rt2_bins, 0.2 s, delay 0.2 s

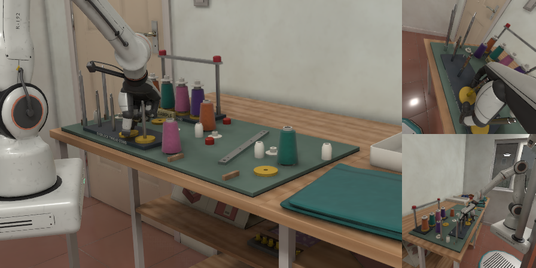R 311 365 31, -14 0 -99, 24 97 -3, 30, tips 23 31 156, 24 100 156, 9 64 89, -15 61 79, -31 60 72. Base. Camera 281 -1173 466, 15 95 -28, 99 -17 -3

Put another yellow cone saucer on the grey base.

0 129 128 131 128 128 128 198 127 124 130 127 133 130 128 128 128 128 128 128 128 128 128 128 128 128
